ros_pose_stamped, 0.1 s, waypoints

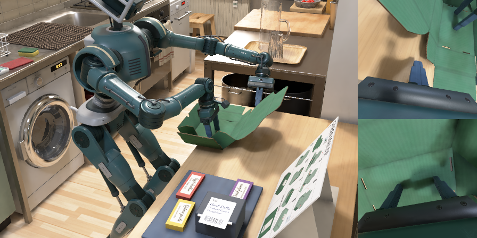R 457 -26 816, 21 1 -98, 4 -100 0, 79. L 573 222 853, 5 -65 -76, -100 -8 -1, 0. Base. Camera 945 -1433 1682, -37 80 -47, 91 40 -2
right_pose: {position: {x: 0.4566, y: -0.0257, z: 0.8165}, orientation: {x: -0.994, y: -0.018, z: -0.107, w: 0.002}}
right_gripper: {position: 0.0794}
left_pose: {position: {x: 0.5734, y: 0.2223, z: 0.8532}, orientation: {x: 0.688, y: -0.638, z: 0.256, w: 0.234}}
left_gripper: {position: 0.0000}
base: {forward: 0.0000, left: 0.0000, turn_left: 0.000}

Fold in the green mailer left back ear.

right_pose: {position: {x: 0.4568, y: -0.0264, z: 0.8068}, orientation: {x: -0.994, y: -0.018, z: -0.104, w: 0.001}}
right_gripper: {position: 0.0800}
left_pose: {position: {x: 0.5736, y: 0.2078, z: 0.8388}, orientation: {x: 0.686, y: -0.640, z: 0.255, w: 0.233}}
